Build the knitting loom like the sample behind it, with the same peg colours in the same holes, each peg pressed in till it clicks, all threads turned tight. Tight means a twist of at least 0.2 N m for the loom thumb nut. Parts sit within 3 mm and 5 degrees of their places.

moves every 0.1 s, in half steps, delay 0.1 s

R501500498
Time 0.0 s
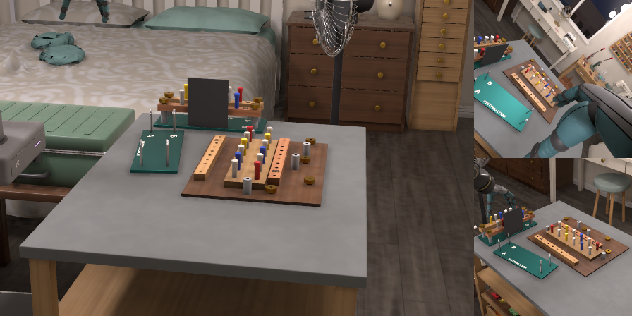C520 R414580693500600500600500492081t513490603i518589604m503590605e320561720

B504503499
B513509497
B526517494
B538525491
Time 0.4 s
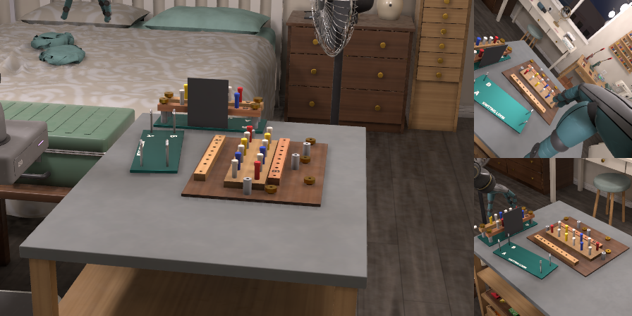C520 R417579694501600500600499491081t513490603i518589604m503590605e322561721

B546531488
B550533487
B549532488
B543529490
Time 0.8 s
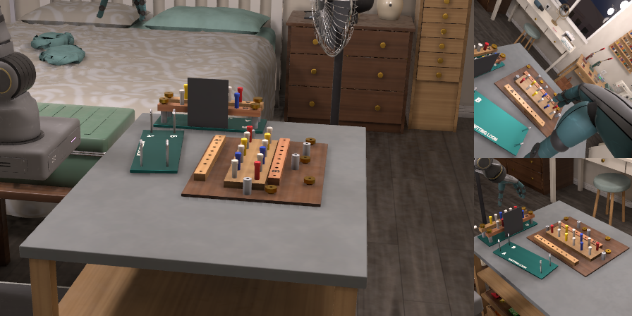C520 R437580703500600500599500488081t513490603i518589604m503590605e341561731

B534523492
B522515494
hold
hold
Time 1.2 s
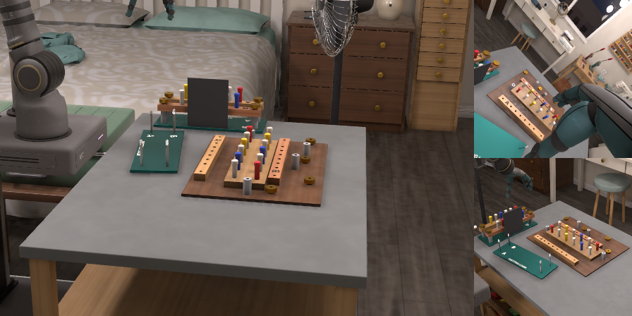C520 R450580708500600500599500486081t513490603i518589604m503590605e357561739

hold
hold
hold
R503500499
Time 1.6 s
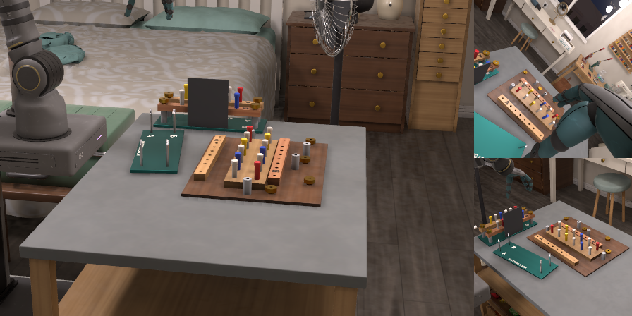C520 R449580707500600500599500486081t513490603i518589604m503590605e357561740

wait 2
R519512498t500503501i500497501m500497500
R539528497501500498500t500509501i500491501m500491500
R569548496499498497500t500512501i500489501m500488500
R589564497500498496500t500512500i500488500m500488500
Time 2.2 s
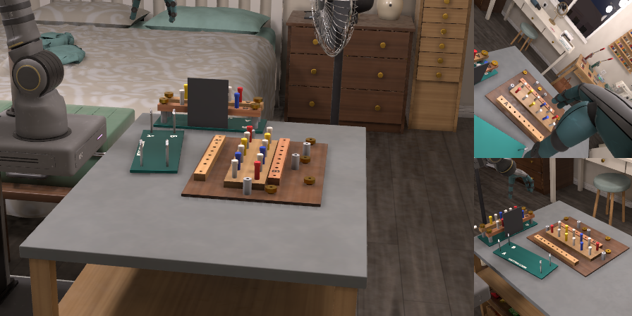C520 R453582707501600500599499486076t513495605i518583606m503584605e358561739

R602574497499496493500t500511500i500490500m500488500
R609578496499496493500t500511500i500489500m500488500
R613580493499496493500t500513500i500489500m500488500
R614582494499496493500t500507500m500492500
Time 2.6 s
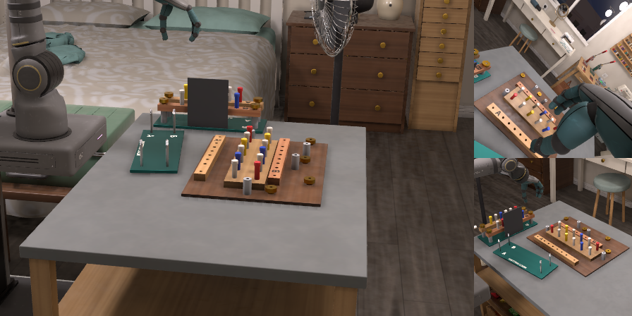C520 R469594706504600499599496488048t513509605i518569606m503569605e368559737

R614582494499498493500t501513498i500493499m500496499
R614582496500498491500t500499500i500498500m500498500
R614582496500498491500t500501500i500499500
R614582494500496491500t501518495i500486497m500492498
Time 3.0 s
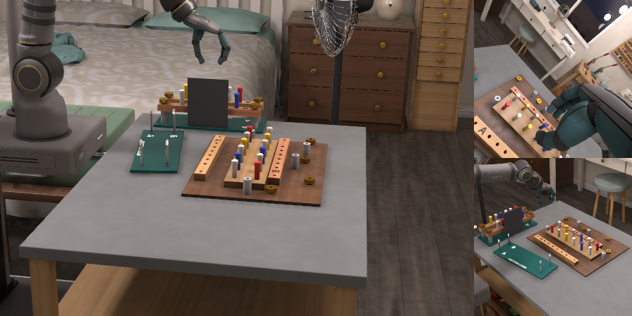C520 R488607706507600499599493490033t513517604i518562605m504563605e383559734

R614582494500496491500t500501500i500498500m500498500
R614582494499496493500t501513497i500491498m500495499
R614580494497498492500t499492502i500506501m500502501
R614580494498498490500
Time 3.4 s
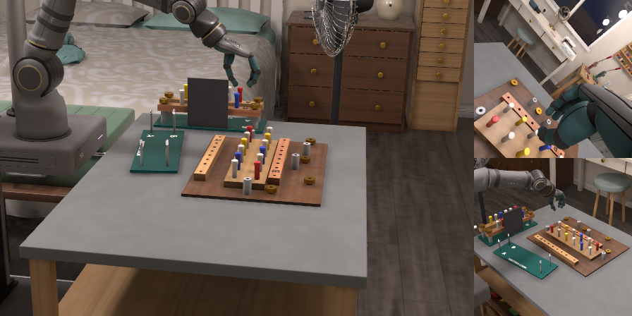C520 R506621705511599499599489492018t513526603i518555604m504559604e400563730

R614582496500496491500
R614582494500496491500
R614582494500496491500
R612578495
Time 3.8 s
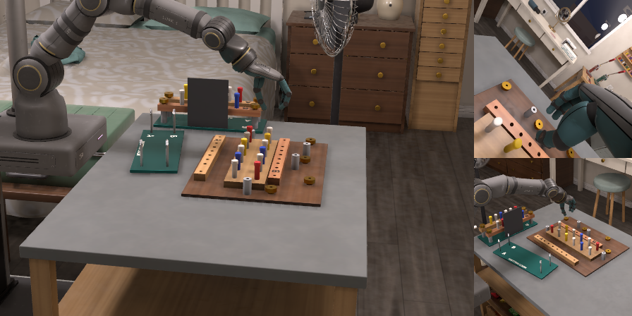C520 R525634704515599499599485494029t512519604i518560605m503560605e417574727

R596572496500498491500
R580564497
R557552497501498494500
R539540497500498496500
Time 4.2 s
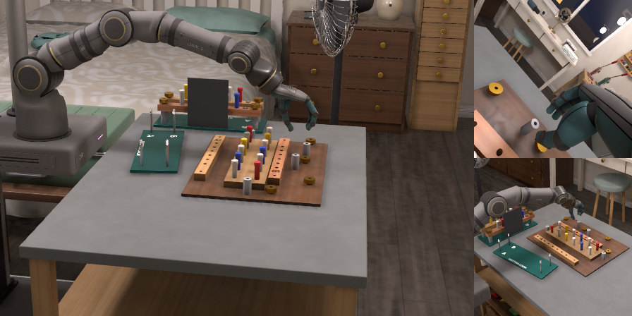C520 R541646703518598499598482495029t512519604i518560605m503560605e431591724

R521528497
R512516499
R504508500
hold
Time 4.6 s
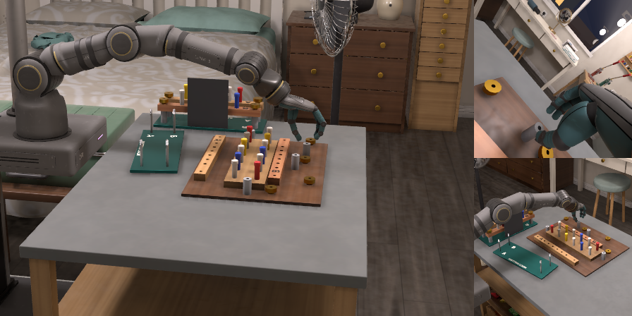C520 R545651703519598499598481496029t512519604i518560605m503560605e435600722

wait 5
R499498497
hold
hold
hold
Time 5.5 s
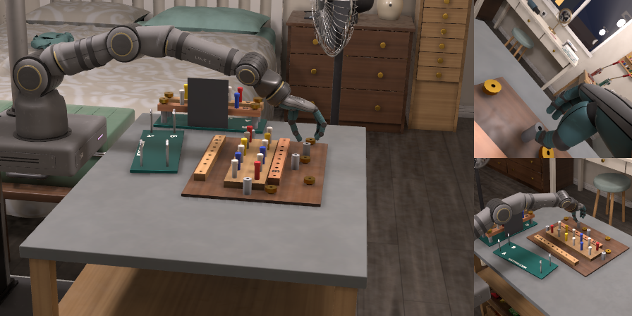C520 R545651703520598499598480496029t512519604i518560605m503560605e435600722

R496512500t500503500i500498500m500498500
R494524499t500505500i500496500m500495500
R494534499t500505500
R497532501t500505500i500496500m500495500
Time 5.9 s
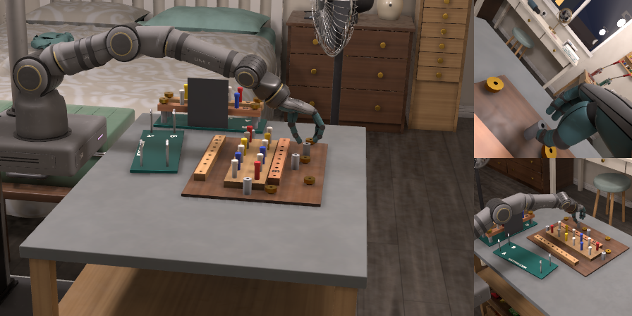C520 R544653703520598499598480496024t512522604i518558605m503558605e435600722

R498524499t500504500i500496500m500495500
R500512500t500504500i500496500m500495500
Rt500504500i500496500m500495500
Rt500504500i500496500m500495500
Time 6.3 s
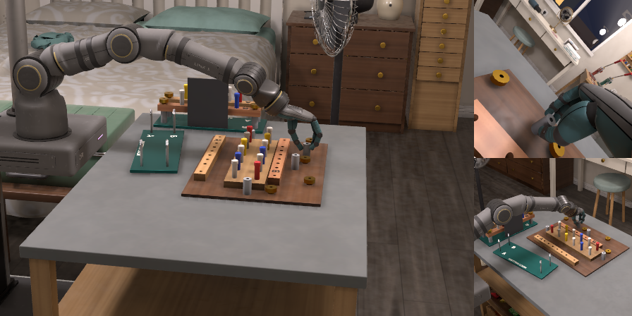C520 R544657703520598499598480496014t513526605i518554605m504552605e435600722

Rt500501500i500499500m500500499
Rt501506498i500498499m500499499
Rt501509497i500496499m500499499
R500496500t501508497m500498499
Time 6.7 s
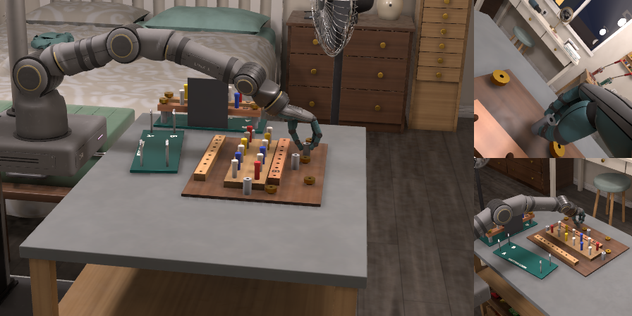C520 R544657703520598499598480496012t513527605i518553605m503551605e435600722

R498476499500498500500i499494498m500496499
R496450500500494500500
R484422505500484500500
R470410512500472500500t501508498m500498499
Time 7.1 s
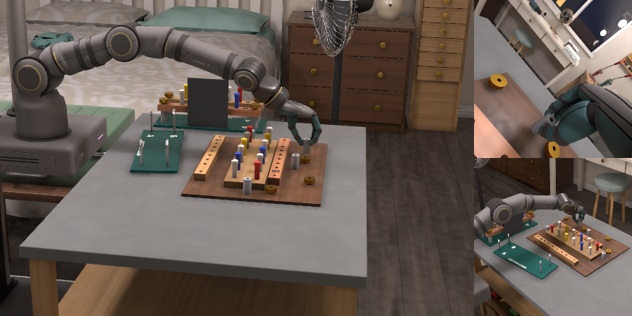C520 R544652703520598499598480498011t513527604i517552605m503550605e435599722

R444420524501462503500
R422440533501456503500
R400464545501452503500
R387480554499450502500
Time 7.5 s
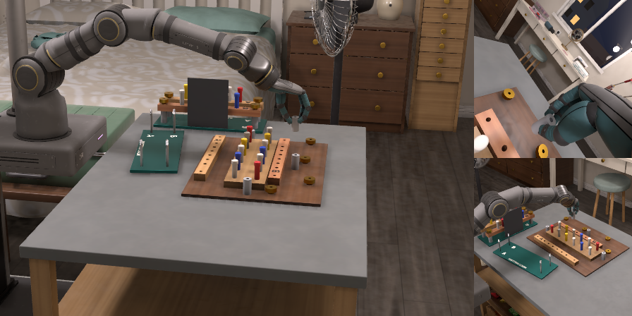C520 R535640707518598503597481518011t513527604i517552605m503550605e428589719

R378490558499450502500
R374492561498448504500
R373494558500448504500
R373494558500448504500
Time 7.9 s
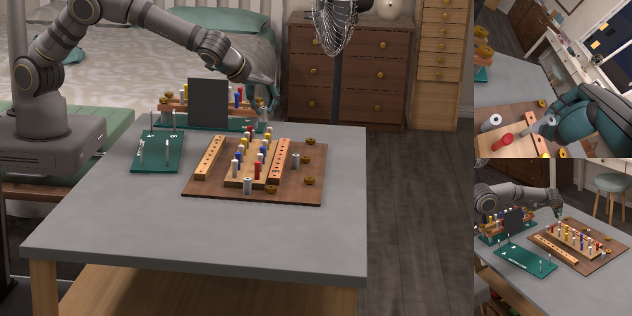C520 R515638717516598507588482544011t513527604i517552605m503550605e414576715

R374496556500448504500t500508498i500495499
R373496558500448504500
R373496558498448504500
R373494558498448504500
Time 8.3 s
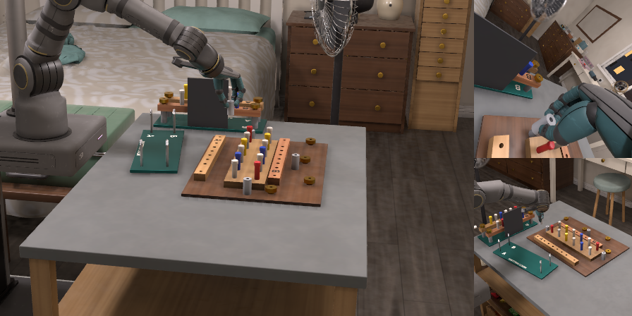C520 R495637726512599510572484568011t513528604i517553605m503550605e402568717

R376494557498448504500
R379496556500450504500
R389498550501454503500
R403500544501460503500
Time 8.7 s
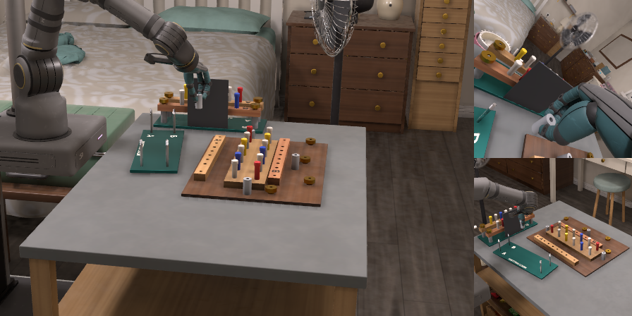C520 R474636736508599512550486586011t513528604i517552605m503550605e393562723

R423502534499468502500
R446506525499476502500
R466508515499484502500
R482508509501490503500
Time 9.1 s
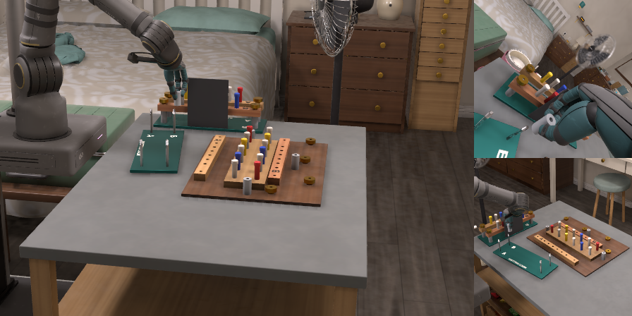C520 R462637742506599512534487593011t513528604i517552605m503550605e387560730

R492506503
Rt499507498
hold
hold
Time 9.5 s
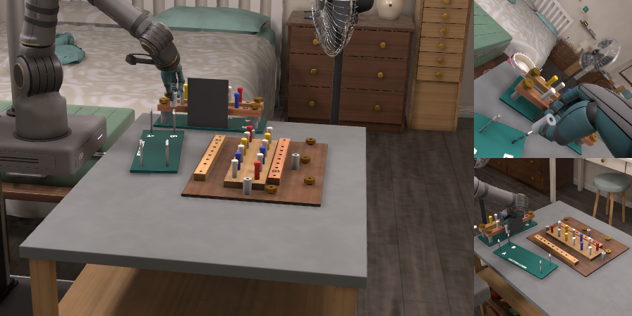C520 R460638743504599513531487594011t512528604i517552605m503550605e386560730

hold
hold
hold
R503500499
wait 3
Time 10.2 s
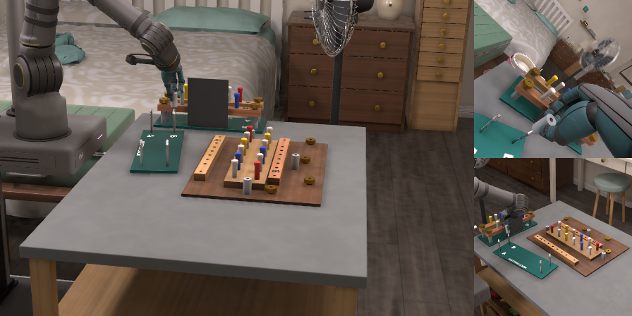C520 R460638742504599513531487594011t512528604i517552605m503550605e387560730

hold
R501500498
R501502498
R501506498
R501508498
R501510498
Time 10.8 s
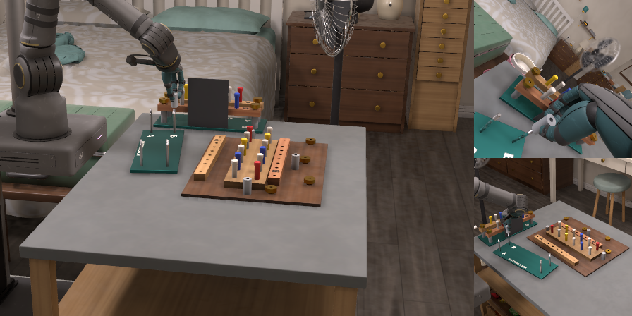C520 R461639742504599513531487594011t512528604i517552605m503550605e387560730

R501512498
R501512498
R500512500
R500512500
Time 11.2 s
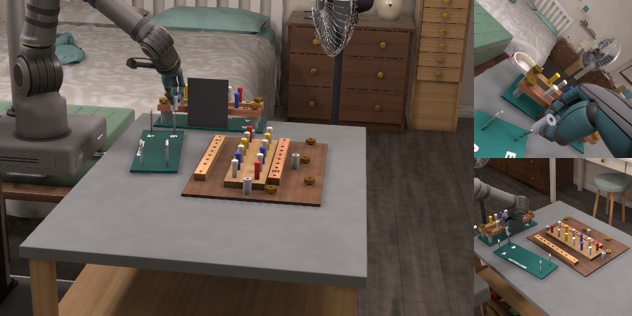C520 R461640742504599513531487594011t512528604i517552605m503550605e388560729

R500510500
R501508498
hold
hold
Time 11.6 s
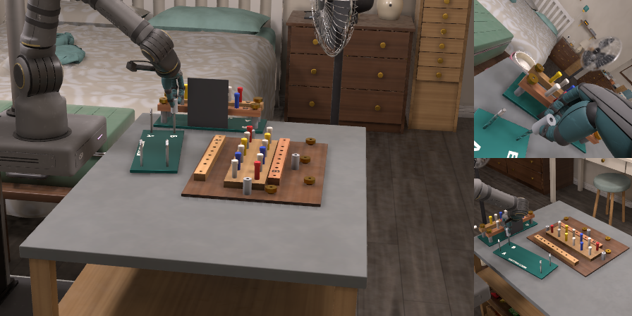C520 R461642742504599513531487594011t512528604i517552605m503550605e388560728

hold
Rt501507498i500494498m500498500
hold
R500506500
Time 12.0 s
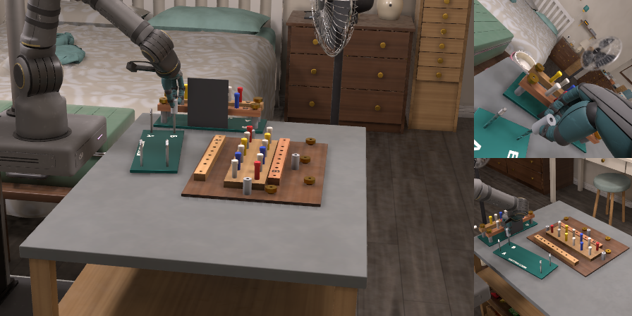C520 R461642742504599513531487594011t512528604i518552605m503551605e388560728

R500518500
R500534500
R501548498
R501556498
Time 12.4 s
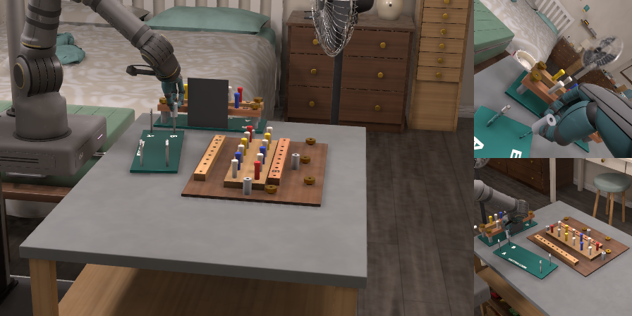C520 R461646742504599513531487594011t512527604i518552605m503550605e389560727

R501556498
R501546498
R501534498
R501520498
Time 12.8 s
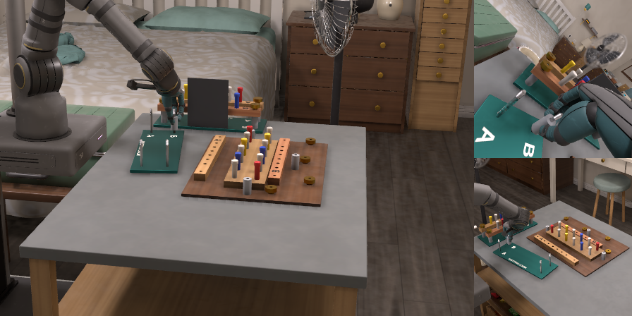C520 R461654742504599513531487594011t512527604i518552605m503550605e393562722

hold
hold
hold
Rt501506499i500496499
R501496498t500502500i500499500m500499500
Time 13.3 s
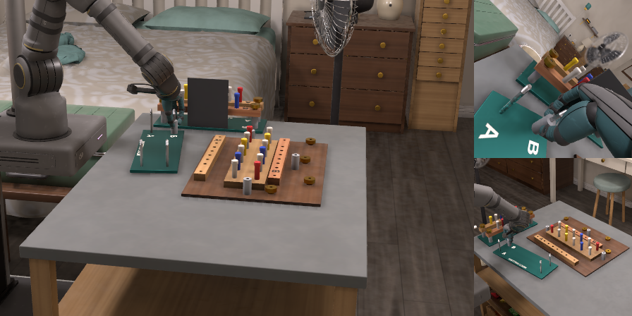C520 R461656742504599513531487594011t512527604i518552605m503550605e395563721

Rt500499500i500501500m500501500
R501492498t500499500i500501500m500502500
R505484498500502500500t500498500i500502500m500502500
R513476495498504499500t500498500i500502500m500503500
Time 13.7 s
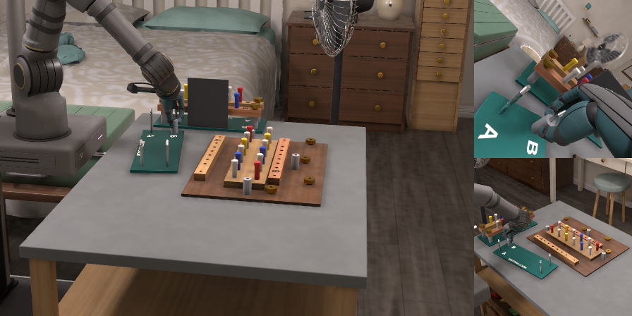C520 R461656742504599513531487594014t512526605i518553605m503552606e394563721

R531474491498514499500t500494500i500506500m500507500
R545480486497526501500t501493500i500507500m500508500
R560486483496538503500i500505500
R570490481496544503500
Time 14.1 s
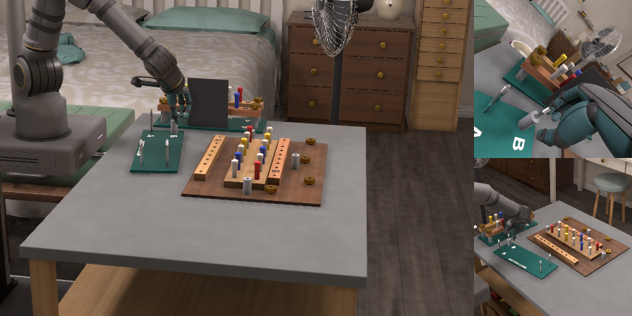C520 R466652740505599511540488591026t512520605i518560605m503559606e394563722

R575490479495548502500
R578492478495548502500
R578492478495548502500
R578494478496548503500
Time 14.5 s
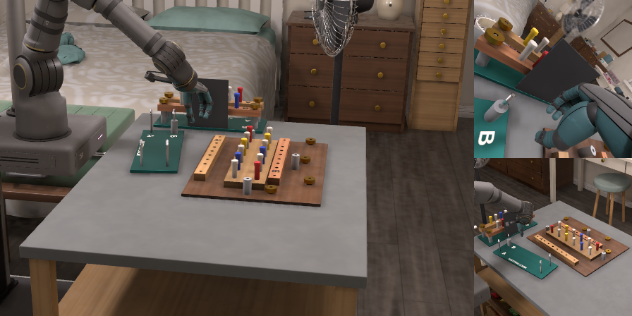C520 R478650737505600507562491578030t512518605i518561605m503561606e396563722

R578494478496548503500
R579496476496550505500
R579494476496550505500
R578496478496550505500
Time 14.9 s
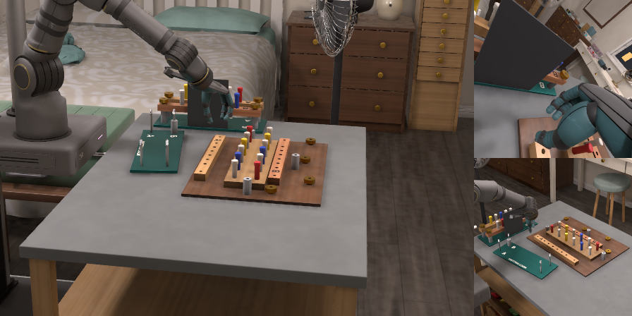C520 R491650733504600503581495558030t512518605i518561605m503561606e401565722

R578496478498548504500
R575498479498546504500
R568498480498542504500
R560500483496536503500
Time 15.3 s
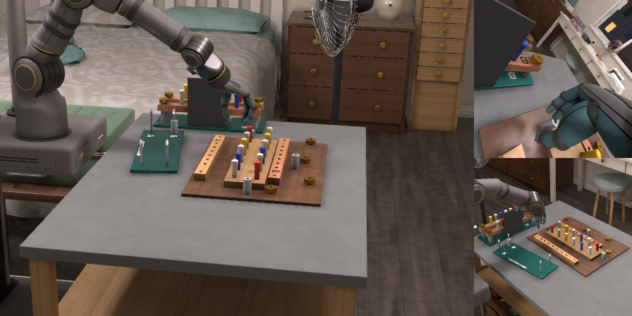C520 R503649729502600501594498534030t512518605i518561605m503561606e408568724

R545502486496528503500
R531504491499522502500
R519504494500514500500
R511504496500508500500
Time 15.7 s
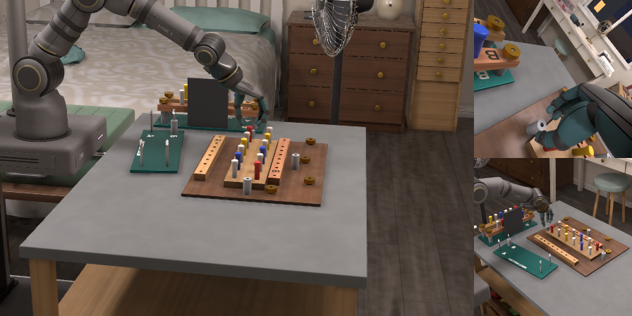C520 R510650727500600500598500518030t512518605i518561605m503561606e414571728

R505504498500504500500
hold
hold
hold
